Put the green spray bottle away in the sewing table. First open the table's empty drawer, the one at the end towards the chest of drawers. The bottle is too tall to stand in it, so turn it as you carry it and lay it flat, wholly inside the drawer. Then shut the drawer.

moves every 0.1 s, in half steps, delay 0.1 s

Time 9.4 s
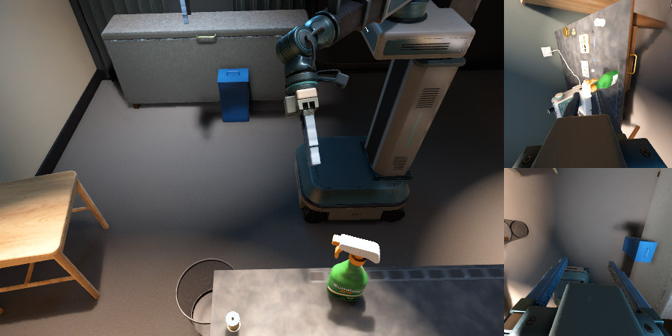C547 R432646595500600500500500600080e458583594 L530624359512565425500576565031e540583425

R502538502e500540500 L502538502e498540498
R502544502e500544500 L502544502e498544498
R502550500e500544500 L502550502e499544496
R502554500e500544500 L502552502e499544494
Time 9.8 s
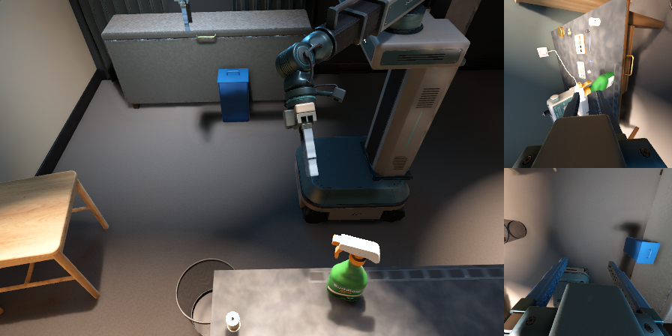C547 R432655595500600500500500600080e458591595 L530633359512565425500576566031e540591425

R502554502e500544500 L502550500e499544496
R502554502e500544500 L500548500e498544498
R500554502e500544500 L500548502e498544498
R500554500e500544500 L502546502e500544500
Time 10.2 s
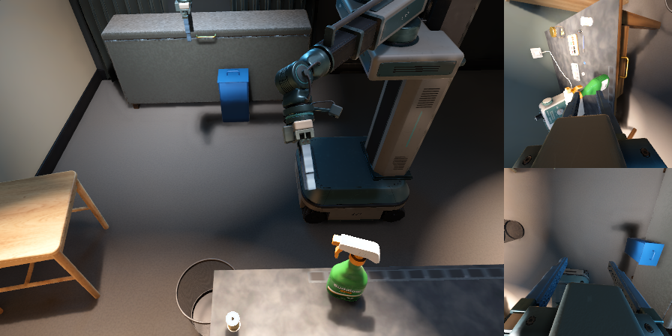C547 R432665595500600500500500600080e458601594 L530644359512566426500575567031e539601425

R502552502e500544500 L502544502e500544500
R502556502e500544500 L502548502e500544498
R502556502e500544500 L502548502e500544498
R502556502e500544500 L502548502e500544498
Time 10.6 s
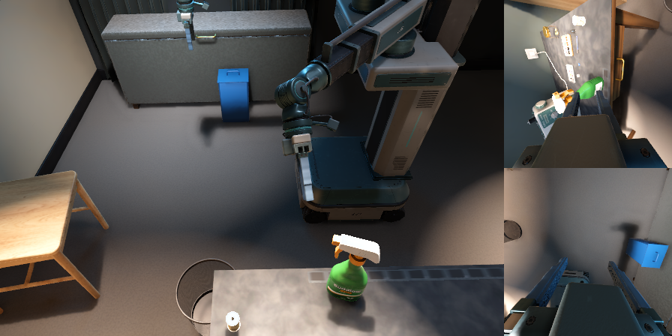C547 R432675595500600500500500600080e458611594 L530654359512566426500575567031e540611425

R502552502e500544500 L500544502e498544500
R500554500e500544500 L500546502e498544500
R500554500e498544500 L502546502e500544498
R502554502e500544500 L502548502e500544498
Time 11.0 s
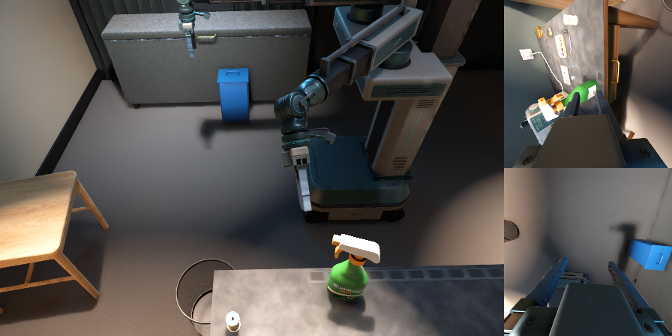C547 R432685595500600500500500600080e458621594 L530664359512566426500575567031e539621425

R502556502e500544500 L502548502e500544498
R502556502e500544500 L502548500e500544498
R500556500e500544500 L502548500e500544498
R500552500e500544500 L500544502e498544500
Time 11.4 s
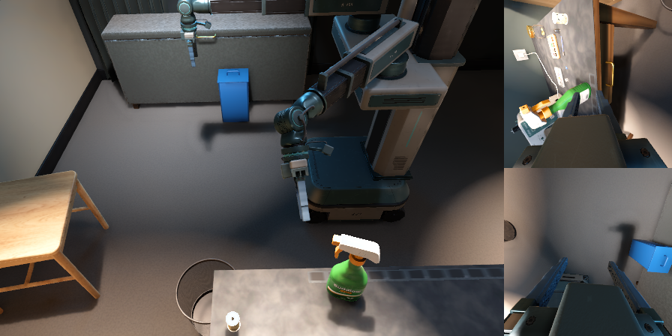C547 R432695595500600500500500600080e458631594 L530674359512566426500574567031e540631425

R502556502e500544500 L500548502e498544500
R502556502e500544500 L502548502e500544498
R502554502e500544500 L502546502e500544498
R500552500e500544500 L502544502e498544500
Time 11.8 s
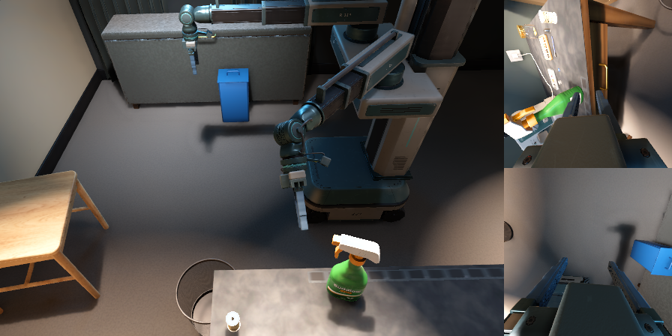C547 R432705595500600500500500600080e458641594 L530684359512566426500575567031e540641425

R500554502e500544500 L500546500e498544498
R502554502e500544500 L502546500e498544498
R502554502e500544500 L502546502e500544498
R502554500e500544500 L502546502e500544500
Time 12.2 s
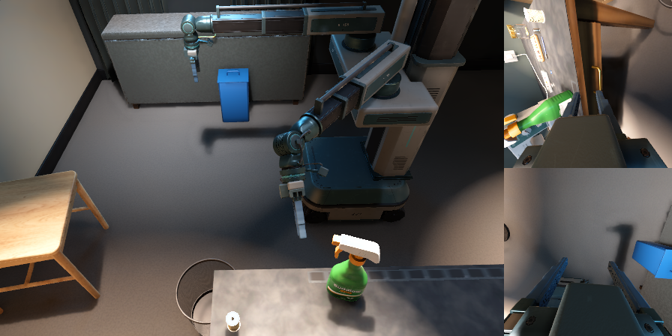C547 R432715595500600500500500600080e458651594 L530694359512566426500575566031e539651425

R500554500e500544500 L500546502e498544498
R500554500e500544500 L500546502e498544498
R502554502e500544500 L502546502e500544498
R502550502e500544500 L502544500e500544500
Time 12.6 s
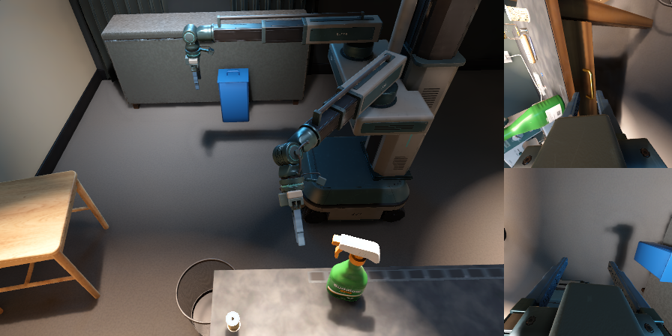C547 R432725595500600500500500600080e458661594 L530704359512566426500575566031e539661425

R500544502e500544500 L502538500e498544502
R500536500e500540500 L500530502e499540504
R502524500e500528500 L500522502e498528502
R502514500e500518500 L502514502e498518500
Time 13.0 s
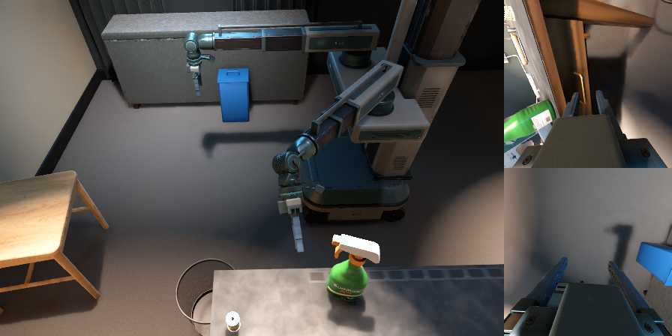C547 R432734595500600500500500600080e458671594 L530712359512565425501576565031e539671425

R500506502e500510500 L502506502e500510500
R500500502
hold
hold
L507502486502500500500
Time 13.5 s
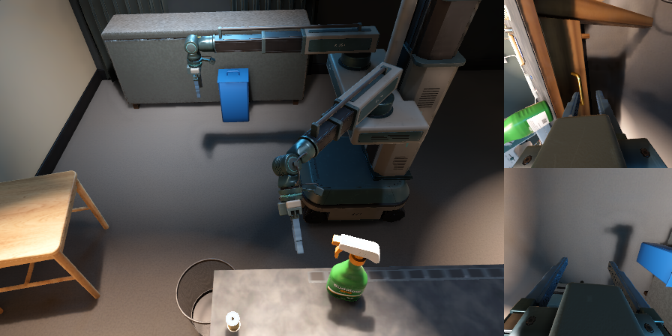C547 R432736595500600500500500600080e458673594 L530714359512565425500576565031e540673425

L515506468506500501500
L522512452508500500500
L526514443511500502500
L523516446513502501500
